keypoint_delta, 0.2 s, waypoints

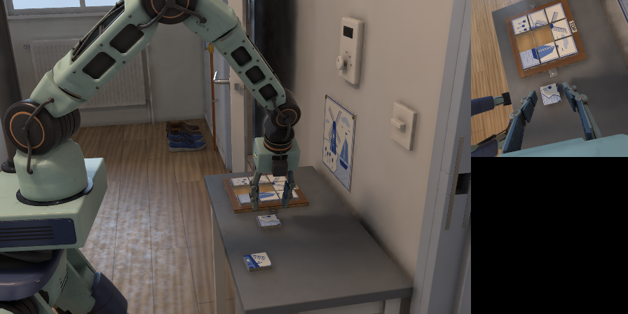R 76 566 1097, -6 94 33, 99 1 15, 64. Base. Camera 631, -1 38 93, 100 2 0

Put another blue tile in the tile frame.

R499508493498500498498500498 B500500500
